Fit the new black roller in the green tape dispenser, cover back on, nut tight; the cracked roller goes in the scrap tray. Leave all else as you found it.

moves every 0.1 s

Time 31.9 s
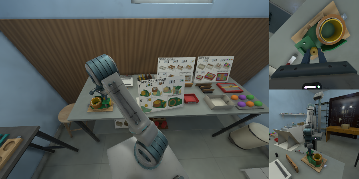C545 R430662380500600500409500541025e469546324 E475546

R501500499500443500500
R501500499499444500500e518499515
R501500499499444499500
R502500499499444499500
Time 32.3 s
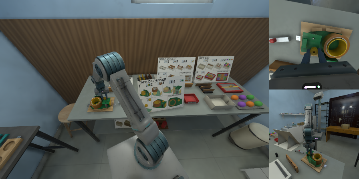C545 R430662380500600500407500462025e475546330 E475546

R502500499499444499500
R502500499499444499500
R502500499499443499500
R502500499499443499500
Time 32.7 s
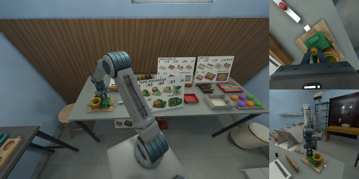C545 R430662379500600500463500407025e481546335 E475546

R503500500499444499500
R503500500500444499500
R503500500500444499500
R503500501500444499500
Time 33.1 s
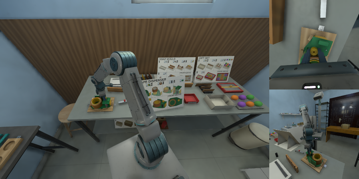C545 R430662379499600500542500409025e487548340 E475546

R502500501500444499500
R502499502500444499500
R502499502500444499500
R502499502500444499500
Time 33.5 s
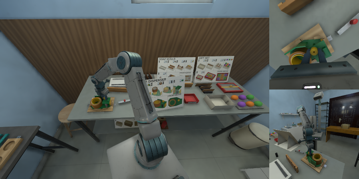C545 R430662379500600499594500467025e493551346 E475546

R501500502501444500500
R501500502501443500500e516511515
R501500502501443500500
R500500502501456500500
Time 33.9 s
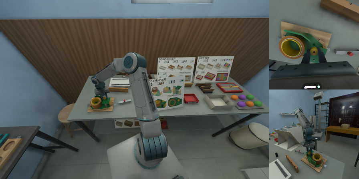C545 R430662379499600499590501544025e499555352 E475546

R500500502501478500500
R500500502501494499510
R500500502501499499508
hold
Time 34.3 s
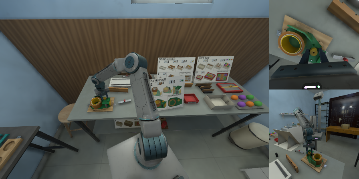C545 R430662379500600500584500555033e500557353 E475546

hold
R500500499
hold
hold
hold
